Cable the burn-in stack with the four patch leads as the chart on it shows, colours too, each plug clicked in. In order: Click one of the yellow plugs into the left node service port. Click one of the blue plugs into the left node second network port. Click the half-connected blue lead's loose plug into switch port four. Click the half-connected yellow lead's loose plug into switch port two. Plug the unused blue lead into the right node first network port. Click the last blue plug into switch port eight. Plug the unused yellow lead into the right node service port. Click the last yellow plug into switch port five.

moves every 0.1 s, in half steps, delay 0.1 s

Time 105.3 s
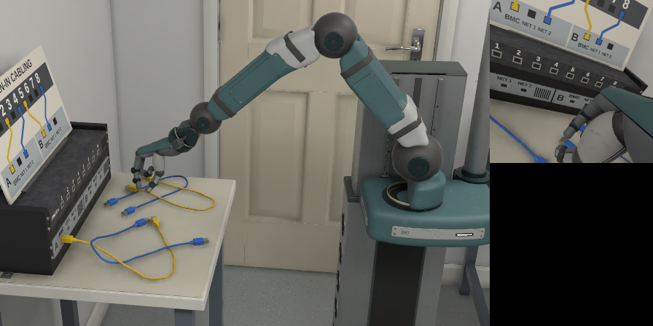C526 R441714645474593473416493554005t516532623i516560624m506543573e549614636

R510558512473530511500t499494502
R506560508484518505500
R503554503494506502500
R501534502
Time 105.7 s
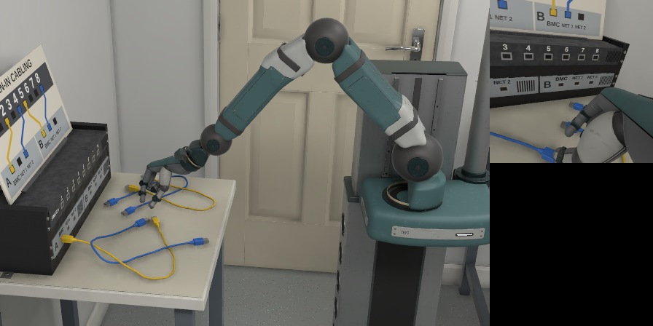C526 R443725647461584462430500572010t515529624i515565625m506543574e545618638

hold
hold
hold
R482510484498498501500
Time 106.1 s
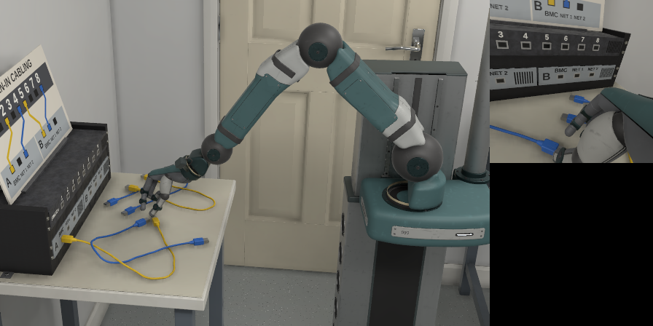C526 R443729647460583462431500572011t515528625i515565625m506543574e542620638

R466520471497496503500
R475528479
R495526497
R504516502
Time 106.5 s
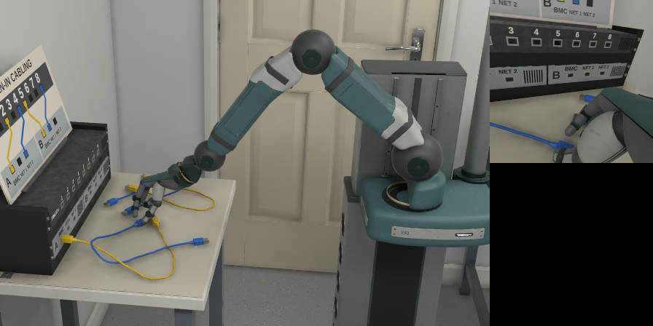C526 R438733643460583460429500571011t515528625i515565625m506543574e538624637

hold
hold
hold
Rt500506500i500497501
hold
